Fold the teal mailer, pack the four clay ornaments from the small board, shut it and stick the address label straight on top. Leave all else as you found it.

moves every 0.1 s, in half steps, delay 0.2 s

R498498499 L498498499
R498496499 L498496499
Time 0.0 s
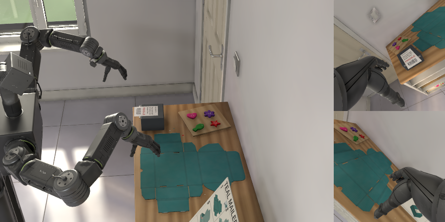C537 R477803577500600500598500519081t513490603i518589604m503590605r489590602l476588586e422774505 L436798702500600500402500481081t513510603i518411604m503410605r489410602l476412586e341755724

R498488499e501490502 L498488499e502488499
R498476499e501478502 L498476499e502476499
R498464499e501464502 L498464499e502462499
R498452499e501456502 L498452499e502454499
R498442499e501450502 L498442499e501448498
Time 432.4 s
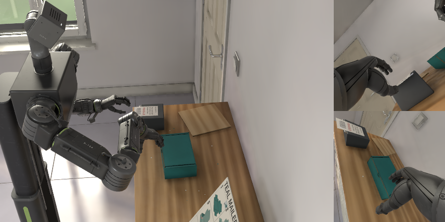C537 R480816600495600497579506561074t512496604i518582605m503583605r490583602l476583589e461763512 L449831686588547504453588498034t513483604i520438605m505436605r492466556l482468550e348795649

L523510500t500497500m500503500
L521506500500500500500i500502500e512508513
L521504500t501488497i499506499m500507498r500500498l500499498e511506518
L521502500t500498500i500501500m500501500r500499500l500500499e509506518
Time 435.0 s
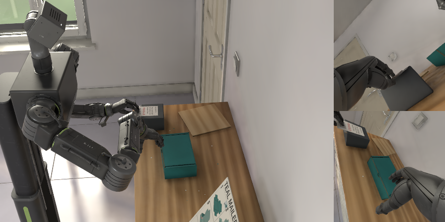C537 R480816600495600497579506561074t512496604i518582605m503583605r490583602l476583589e461763512 L460835687589546504454589498002t513467605i520453606m505452605r492466555l482467550e355801654

Lt502479490i497512495m499512494
Ll501500498
L498500501500500500500r500500498l500500498
L494486500501500496500t502483492i497512495r500500498
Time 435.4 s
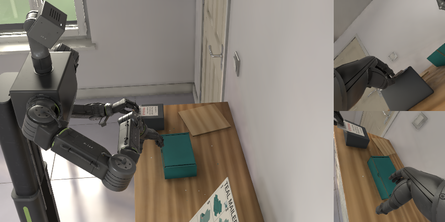C537 R480816600496600497579506561074t512496604i518582605m503583605r490583602l476583589e461763512 L460834687589545504455589498000t513464604i520454606m506453605r492466553l482467548e355801654

L489470499501500489500r500500498l500500498
L479448498501500483500r500500498e477484500
L468432497500500479500i499511495r500500498l500499498e469478501
L462418497500500477500
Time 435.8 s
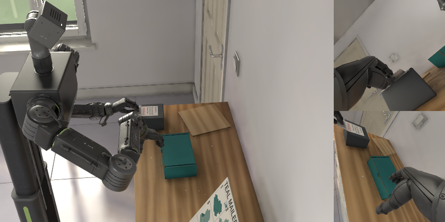C537 R480816600495600497579506561074t512496604i518582605m503583605r490583602l476583589e461763512 L460831687591542504458591498000t513463603i518455605m506455605r492466551l482467546e354800653

L460412497502500477500r500499498l500499498
L460410497501500483500
L460414497
L470438496
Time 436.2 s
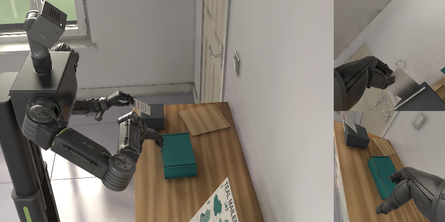C537 R479815601496600497579506561074t512496604i518582605m503583605r490583602l476583589e461763512 L454817686595531505469595499000t513463603i520456605m506455605r492466549l482466544e347795652

Li497509496r500499499l500499499
hold
L498496499
hold
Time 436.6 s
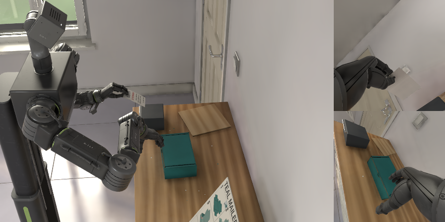C537 R480816600495600497579506561074t512496604i518582605m503583605r490583602l476583589e461763512 L449808686596529505472596499000t513463603i519456605m506456605r492465548l482465543e342791651

hold
R523500491502486499500t500503500i500497500m500497500r500497500l500499500 L517502472502500499500
R546504487502470499500t500509500i500492500m500491500r500491500l501495502 L536504444e513514482
R567506479501458498500t500512500i500488500m500488500r500488500l501493503 L555506416504498499500e521520479
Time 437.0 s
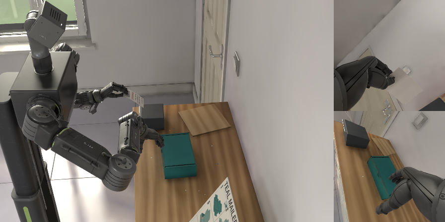C537 R480816601495600497579506562074t512496604i518582605m503583605r490583602l476583589e461763511 L449807686596528505472596499000t513463603i518455605m506456605r492465547l482465543e343791650

R572508477503456497500t500512500i500489500m500488500r500488500l500491503 L564508405506498500500e521520488
R574506477503456497500t500512500i500489500m500488500r500488500l500487502 L567508400e525522493
R575506478504456499500t500511500i500489500m500488500r500488500l500487500 L566508398506500500500e531524493
R573504479504454499500t500511500i500488500m500488500r500489500l500490500 L564508398506500500500e538528493
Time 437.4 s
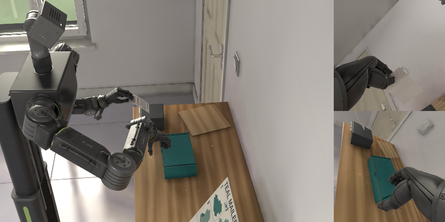C537 R491817597497600497562505579049t512509605i518570605m503570605r490570602l477574592e461757508 L459809672596528507472596501000t513463603i518455605m506456605r492465547l482465543e347795647

R573504479503454497500t500508500i500494500m500495500r500495500 L564510398506500500500e542530494
R575504478503454497500t500503500i500495500m500496500r500496500l500495500 L566510398507500502500e548532492
R576504480503456497500t500499500i500498500m500499500 L566510398e554534491
R572504481503456497500t501505499i500495499m500497500 L566510398507500502500e560534485
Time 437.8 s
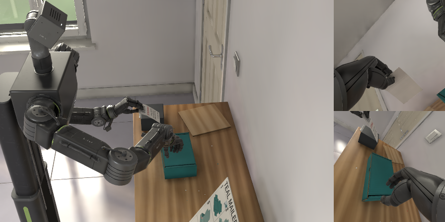C537 R504818594498600498538503593025t512520605i517558606m503558605r490559602l477562592e464754511 L471811654596527509472596504000t513463603i518455605m506456605r492465547l482465543e354800645

R564506484503458497500t500502500i500499500m500499500 L567510400e565534481
R542504488503470497500t501505499i500498499 L567508400506500500500e571530478
R519502494t500499500i500502500 L567508400506500500500e572528477
L562508405507500502500e572524475
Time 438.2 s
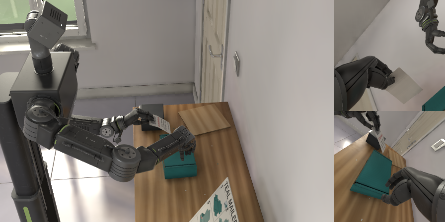C537 R517819590499600499513501599020t513523604i517555605m503556605r490557602l477559592e465758519 L484812637596527510472596507000t513463603i518455605m506456605r492465547l482465543e365806641

L554506414e566520477
L535504442
hold
hold
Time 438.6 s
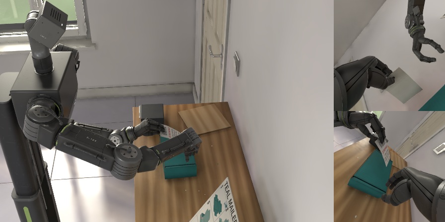C537 R519820590500600500509500600022t513522604i518556605m503556605r490557602l477559592e465758519 L495814621595527512471595510000t513463603i518455605m506456605r492465547l482465543e376809637

Lt501484493r499499499
hold
R498498501
hold
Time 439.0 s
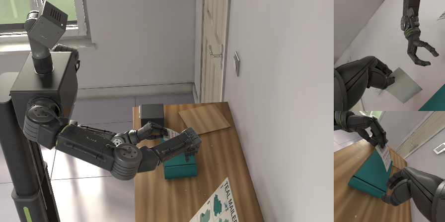C537 R519820590500600500509500600022t513522604i518557605m503556605r490557602l477559592e465758519 L496814619595528512471595510000t513463603i518455605m506456605r492464547l482465543e377809637

L499500502
hold
L499500502
L499500502
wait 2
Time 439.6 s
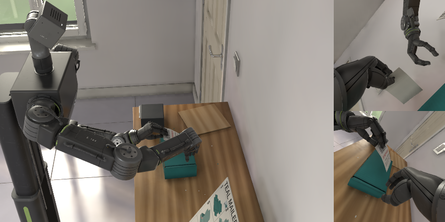C537 R519820590500600500509500600022t513522604i518557605m503556605r490557602l477559592e465758519 L496814619595528511471595510000t513463603i518455605m506456605r491464547l482465543e377810637

hold
R497502532 L500528500501500502500e513504515
R498506565 L504556501500500506500e525508528
R497510597 L507572502500500508500e533510534
R497514607 L509570504499500511500e532510530
R496518607 L507562502499500511500e528508523
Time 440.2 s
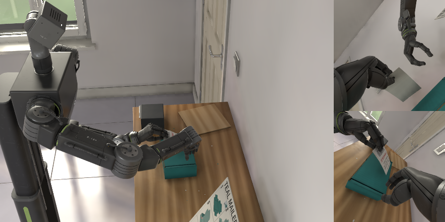C537 R519820596500600500509500600022t513522604i517557605m503556605r490557602l477559592e467759527 L497820619595530511469595510000t513463603i518455605m506456605r491464547l482465543e380811641

R493520600 L504550501498500509500e523504514
R491526584 L500530500500500506500
R490530565
R490524538
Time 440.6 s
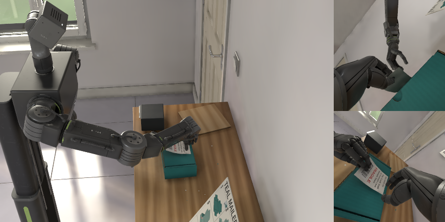C537 R518824615499600500509500600022t513522604i517557605m503556605r490557602l477559592e468761543 L498831619593535511464593510000t513463603i518455605m506456605r491464547l482465543e384811644

L498500499
hold
R498498499
hold
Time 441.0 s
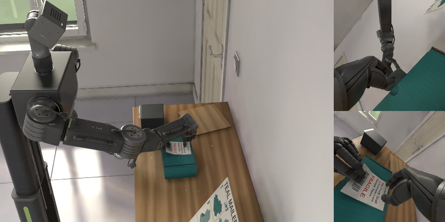C537 R517828622500600500509500600022t513522604i517557605m503556605r490557602l477559592e467763549 L498832620593536511463592510000t513463603i518455605m506456605r491464547l482465543e384811644

hold
hold
hold
L498498499
hold
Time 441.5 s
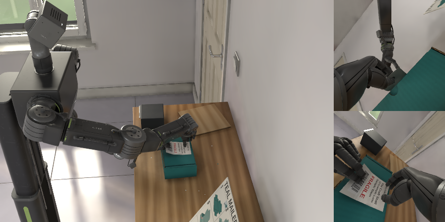C537 R517828622500600500509500600022t513522604i517557605m503556605r490557602l477559592e467763549 L498832619593536511463592510000t513463603i518455605m506456605r491464547l482465543e384811644

hold
L498498492500494500500
L499498488500486500500e504500470
hold
hold
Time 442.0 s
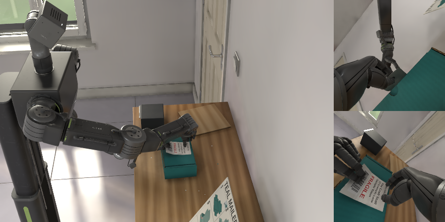C537 R517828622500600500509500600022t513522604i517557605m503556605r490557602l477559592e467763549 L498832619593536512463592509000t513463603i518455605m506456605r491464547l482465543e384811643

hold
hold
R498520501
R498538501 L498500499
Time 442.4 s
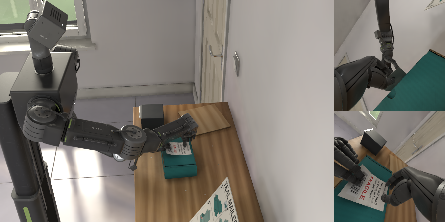C537 R517828621500600500509500600022t513522604i517557605m503556605r490557602l477559592e467763549 L498832618592536517462592507000t513463603i518455605m506456605r491464547l482465543e384811640

R498544499
R496536499
hold
R498508499
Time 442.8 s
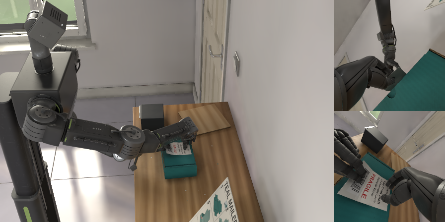C537 R518834622500600500509500600022t513522604i517557605m503556605r490557602l477559592e465767552 L498832618592536517462592507000t513463603i518455605m506456605r491464547l482465543e384811640

R498508499
Rt500500501
Rm500501501
Ri500501501
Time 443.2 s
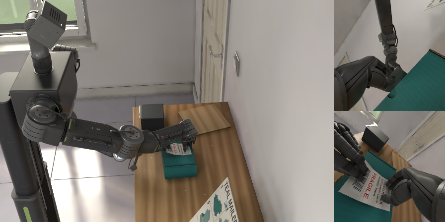C537 R517834622500600500509500600021t513522604i518556605m503556605r490557602l477559592e465767553 L498832618592536517462592507000t513463603i518455605m506456605r491464547l482465543e384811640

Rm500502501 Lt500488495i499508497m499507497
Lt500496499i500503499m499502499
Lt500501500i500499500m500499500
Lt500501500i500499500m500499500
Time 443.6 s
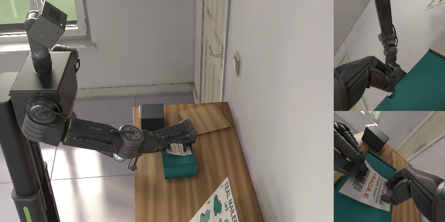C537 R517834622500600500509500600021t513522605i517556605m503556605r490557602l477559592e465767553 L498832618592536517462592507000t513463603i518455605m506456605r491464547l482465543e384811640

Rm500502501 Lt500502500i500498500m500498500
Rm500503501 Lt500502500i500497500m500497500
Lt500506500i500494500m500493500r500501501l500501501
Lt500508500
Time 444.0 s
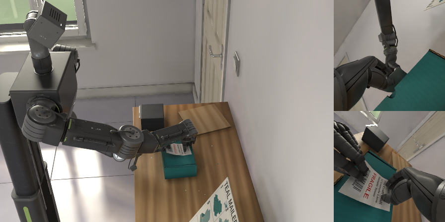C537 R517834622500600500509500600021t513522605i517556606m503556605r490557602l477559592e465767553 L498832618592536517462592507000t513466604i519453605m506454605r491464547l482465543e384811640

Rt500499500 Lt500509500i501497500r500500504l501502504
Ri500500499 Lt500508500i501499500m499498500r500501504l500501503
Lt499506501r500501506l501501505
hold
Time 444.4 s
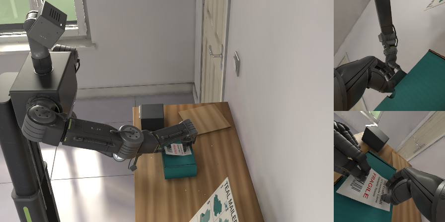C537 R517834622500600500509500600021t513522605i518557606m503556605r490557602l477559592e465767553 L498832618592536517462592507012t513473604i519448605m506448605r491465548l482466544e384811640

Lr500501504l501501503
Ri500500501 Lr500500502
Lt498500500l500500501
Rt499499500
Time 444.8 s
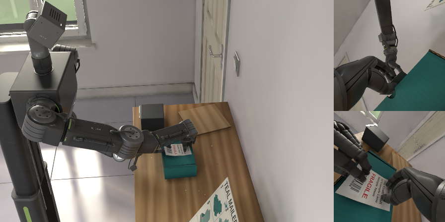C537 R517835622500600500509500600021t513522605i518556605m503556605r490557602l477559592e465767553 L498832618592536517462592507017t513477605i519448605m505447605r491466555l482467549e384811640

Rm500503502 Lt498499500
Lt498499500
L501498502t499498500
L503498503t499498500
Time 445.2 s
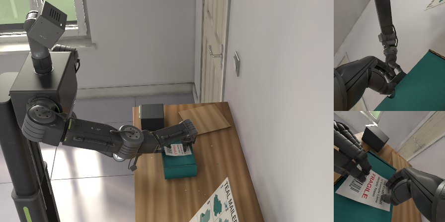C537 R517834622500600500509500600022t513522604i517556605m503556605r490557602l477559592e465767553 L498832618592536517462592507017t513477605i519448605m505447605r491466555l482467550e384811640

Ri500501500 Lt501498500
hold
hold
Rm500504502
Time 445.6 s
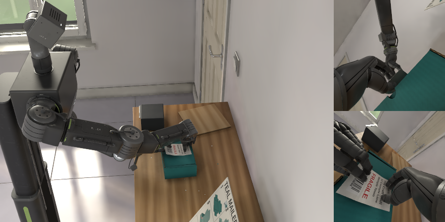C537 R517835622500600500509500600022t513522604i517556605m503556605r490557602l477559592e465767553 L499832618592536517462592507015t512474605i519448605m505447605r491466555l482467550e385811640

L496500499
L479494498e483498507
L456488498e466494518
L432476509e439488528
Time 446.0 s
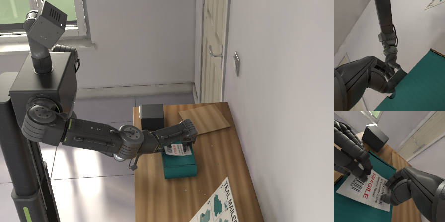C537 R517835622500600500509500600022t513522604i517556605m503556605r490557602l477559592e465767553 L498832618592536517462592507014t512474605i519448605m505447605r491466555l482467550e384811640

Ri501501500 L420466525
Rm500505502 L418454549
L424446568
L440444588
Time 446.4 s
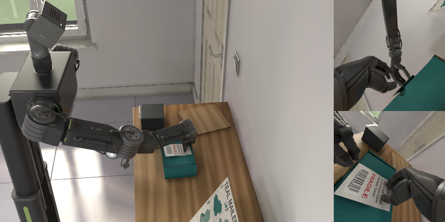C537 R517835622501600500509500600022t513522604i518557605m503556605r490557602l477559592e464767553 L487827620592537517462592507014t512474605i519448605m505447605r491466555l482467550e371808646

Ri499500500 L455444598e447468584
L469448601e463468588
R496506499 L476454590e467470568
R484506496 L484470561e476478534
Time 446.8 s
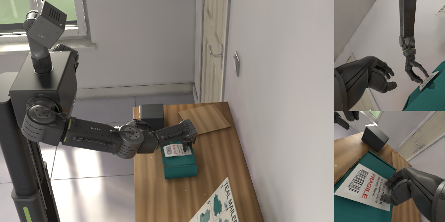C537 R517835622501600500509500600022t513522604i518557605m503557605r490557602l477559592e464767553 L476818635592537517462592508014t512474605i519448605m505447605r491466555l482467550e359802659

R469506494
R457508494
R452508491i500499500
R450508492t501499500 L498498499
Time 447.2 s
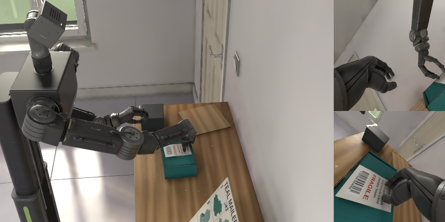C537 R516835622501600500509500600022t511522604i517557605m503557605r490557602l477559592e465767550 L474813645592536517462592507014t512474605i519448605m505447605r491466555l482467550e356799663

R450508492
R450508492t504498500i500501500m501501501e502494464
R450508492t504499501
R450508492t501500500m501500501
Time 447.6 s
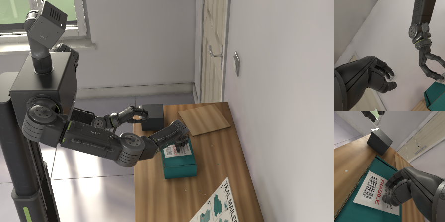C537 R507835621501600500509499600023t511522604i517556605m503559606r490557602l477559592e466767540 L474813645592536517462592507014t512474605i519448605m505447605r491466555l482467550e356799663

R452508493
R465506493t499501500m500500501
R480506495
hold
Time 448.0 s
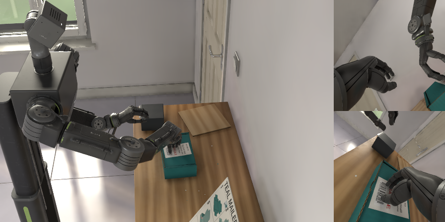C537 R500835620501600501509499600023t513521604i517557605m504557605r490557602l477559592e466765535 L474813645592536517462592507014t512474605i519448605m505447605r491466555l482467550e356799663

hold
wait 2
L497500497
hold
hold
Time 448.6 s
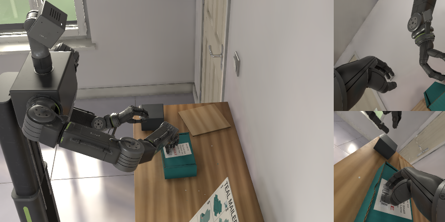C537 R499835620501600500509500600023t512522605i517557605m503557605r490557602l477559592e466765535 L474813645592536517462592507014t512474605i519448605m505447605r491466555l482467550e356799663

Rt501500500
hold
Rm500501501
hold
R496486493t500494500i500505500m501507501r500506500l500506500 Lt500505500i500494500m500494500
R498452486t500486500i500511500m501514501r500511500l500511500 Lt500511500i500489500m500489500
R505420465t500488500m501515500r500511500e511452453 Lt500515500i500485500m500485500
R509406437500502500500t500493500m500506499e509440429
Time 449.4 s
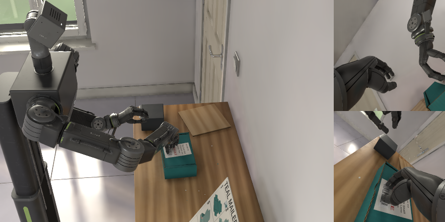C537 R499834619500600500509500600028t513519605i517559605m504560606r490560602l477562592e466764534 L474813645592536517462592507019t512476605i520445605m505445605r491466555l482467550e356799663

R515416408500506500500m499500499e497446409 Lm500494500
R518430391501516502500e486452402
R523448379501524502500
R524460374501532502500m500499500
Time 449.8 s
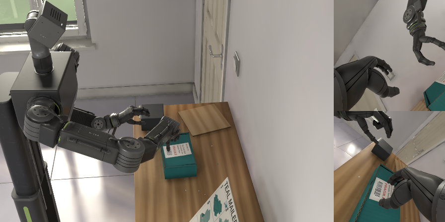C537 R501819608501600500511500599046t513510605i517568605m504569605r490569602l477570592e467754519 L474813645592536517462592507045t512489605i520432605m505432605r491466555l482467550e356799663

R525470376499536502500
R523474383498536501500
R518480410498528501500e468476440
R510488447500516500500
